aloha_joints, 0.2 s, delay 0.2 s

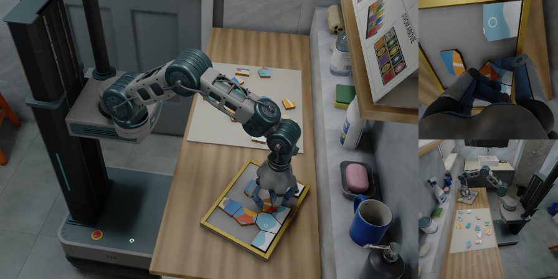R joints 58 -40 45 72 0 62 53, 605 -293 43, 0 0 -100, 31 -95 0, 0, tips 0 22 127, 32 0 158, 0 -18 94, -32 0 158. Torso joints 514. Base. Camera 537 -1071 1047, -11 70 -71, 99 17 2
[1.012, -0.692, 0.788, 1.263, 0.006, 1.090, 0.930, 0.00, 0.000, 0.022, 0.127, 0.032, 0.000, 0.158, 0.000, -0.018, 0.094, -0.032, 0.000, 0.158, 0.514, 0.000, 0.000, 0.000]

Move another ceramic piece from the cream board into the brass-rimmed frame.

[1.011, -0.692, 0.795, 1.266, 0.005, 1.079, 0.930, 0.00, 0.000, 0.028, 0.121, 0.019, 0.000, 0.154, 0.000, -0.023, 0.093, -0.020, 0.000, 0.154, 0.514, 0.000, 0.000, 0.000]
